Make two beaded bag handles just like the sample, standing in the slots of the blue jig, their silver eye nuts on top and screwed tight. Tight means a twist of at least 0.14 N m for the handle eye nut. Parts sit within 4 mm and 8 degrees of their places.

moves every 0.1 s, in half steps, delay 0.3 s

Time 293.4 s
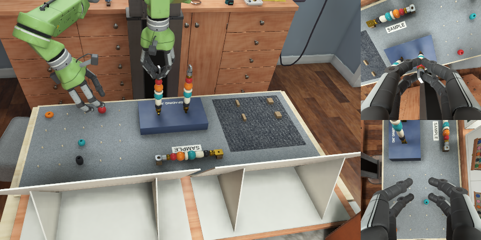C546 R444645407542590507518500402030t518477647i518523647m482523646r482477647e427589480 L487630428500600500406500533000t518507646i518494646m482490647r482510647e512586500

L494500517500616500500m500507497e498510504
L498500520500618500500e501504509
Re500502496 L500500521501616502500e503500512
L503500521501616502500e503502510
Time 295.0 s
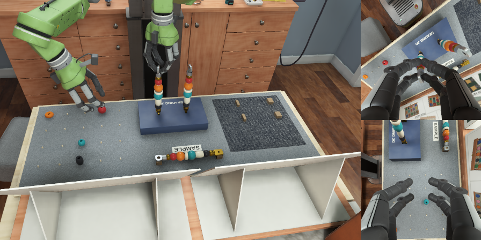C546 R444645407542590507518500402030t518477647i518523647m482523646r482477647e427589480 L492631436500600500579500439000t518507646i518494646m482490647r482510647e515591506

L506500487498616501500e500494484
L504498486498618501500e497496483
L499498487497618499500e493496481
L495498487497618499500e494500482
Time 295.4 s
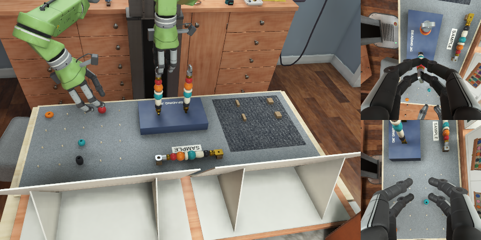C546 R444645407542590507518500402030t518477647i518523647m482523646r482477647e427589480 L493631433499600500506500400000t518507646i518494646m482490647r482510647e516590504

L490498490498616501500
L488498491498616501500
L491498496498592501500
L497498499500546500500
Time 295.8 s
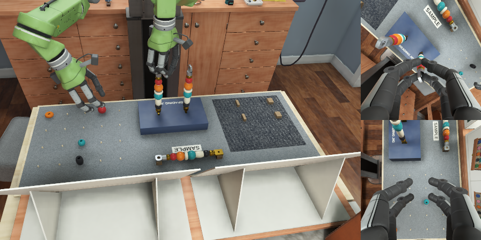C546 R444645407542591507518500402030t518477647i518523647m482523646r482477647e427589480 L492631429500600500428500431000t518507646i518494646m482490647r482510647e514590500

hold
hold
hold
Lt500500499i500501499m500505498r500495498
